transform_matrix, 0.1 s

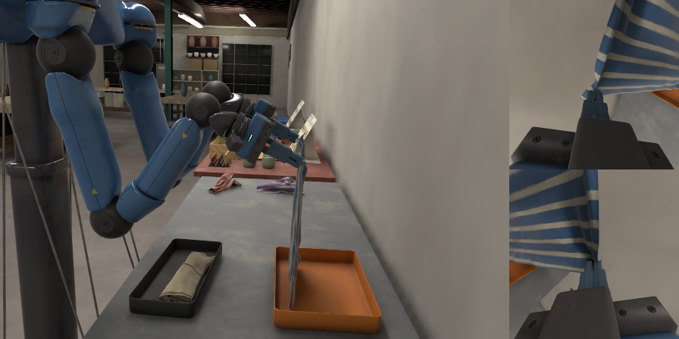R 566 -209 1157, 90 0 -44, 44 1 90, 3. L 565 -11 1177, 90 0 -44, -44 0 -90, 2. Base. Camera 525 -1134 1342, -5 97 -22, 100 6 4
right matrix: -0.005 0.436 0.900 0.566 1.000 0.006 0.003 -0.209 -0.005 0.900 -0.436 1.157; gripper: 0.003
left matrix: 0.003 -0.436 0.900 0.565 -1.000 0.001 0.004 -0.011 -0.002 -0.900 -0.436 1.177; gripper: 0.002
base: 0.000 0.000 0.000

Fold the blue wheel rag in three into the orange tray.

right matrix: -0.006 0.468 0.884 0.579 1.000 0.000 0.006 -0.208 0.003 0.884 -0.468 1.146; gripper: 0.006
left matrix: 0.003 -0.464 0.886 0.578 -1.000 -0.003 0.002 -0.009 0.002 -0.886 -0.464 1.166; gripper: 0.000
